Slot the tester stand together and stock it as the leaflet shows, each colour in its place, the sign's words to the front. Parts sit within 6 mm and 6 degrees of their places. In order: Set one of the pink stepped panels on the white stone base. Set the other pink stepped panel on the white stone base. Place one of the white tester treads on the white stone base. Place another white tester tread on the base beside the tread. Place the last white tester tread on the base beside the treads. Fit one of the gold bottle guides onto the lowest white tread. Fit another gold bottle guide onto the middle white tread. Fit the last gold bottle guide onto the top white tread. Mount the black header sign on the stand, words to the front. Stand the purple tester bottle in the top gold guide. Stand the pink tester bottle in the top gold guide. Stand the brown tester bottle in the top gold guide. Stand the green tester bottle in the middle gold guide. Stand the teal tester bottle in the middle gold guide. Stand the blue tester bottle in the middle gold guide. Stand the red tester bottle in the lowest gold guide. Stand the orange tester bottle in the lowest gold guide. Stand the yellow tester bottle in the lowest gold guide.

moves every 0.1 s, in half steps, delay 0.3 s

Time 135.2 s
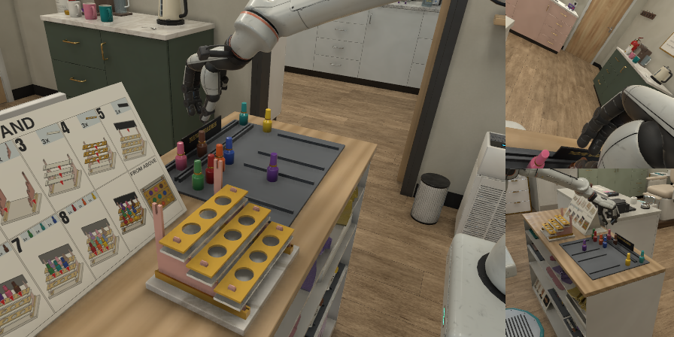C529 R469587480483598512439480577016t521548677i534585678m509585678r486557594l470556585e589500400

R503508546505480503500
R501508543504482503500
R501508545504482503500
R501508543504480503500
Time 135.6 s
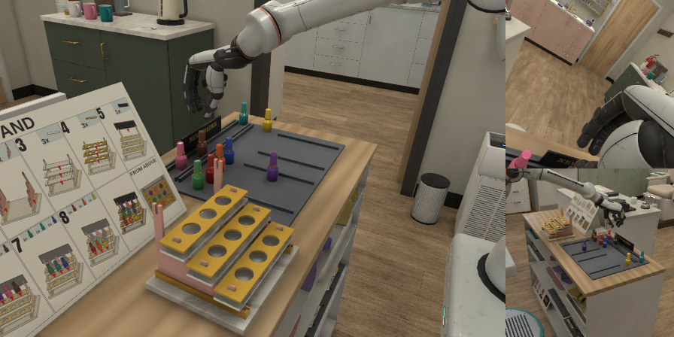C529 R469589491481597512427478565016t521548677i534585678m509585678r486557594l470556585e587503407

R502506541503482505500
R502504537503484505500
R501504533504486503500
R499506522502490502500
